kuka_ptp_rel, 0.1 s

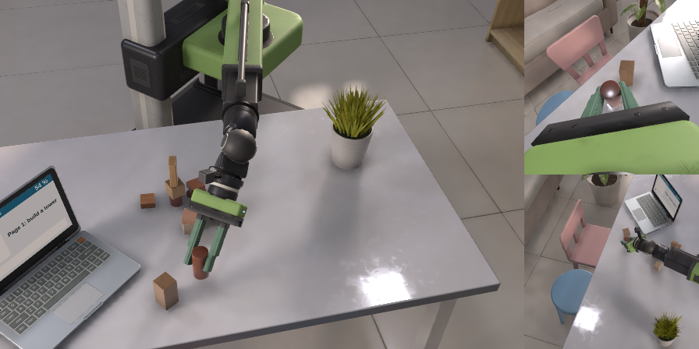R joints 59 101 -25 -46 33, 401 -723 582, 11 -75 -65, -99 -14 0, 34. Torso joints 248. Camera 931 -1381 1622, -37 63 -68, 85 53 3

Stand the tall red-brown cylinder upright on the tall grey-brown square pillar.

PTP_REL {A1 0.01, A2 0.6, A3 0.06, A4 -0.08, A5 -0.03}
GRIP(0.0)
SET_torso({t1 10.0})
